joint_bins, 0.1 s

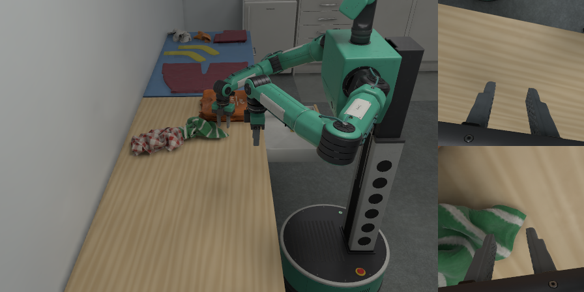R joints 49 43 -63 93 62 -88 -26, 589 -269 849, -1 1 -100, -94 35 1, 37. L joints 103 64 -95 125 -82 91 -118, 461 284 1124, 1 -1 -100, -1 100 -1, 38. Torso joints 717. Base. Camera 548 1454 1896, 3 -82 -57, -100 -2 -3

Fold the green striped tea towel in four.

128 127 126 126 127 131 116 87 128 128 128 128 128 128 128 89 128 128 128 128
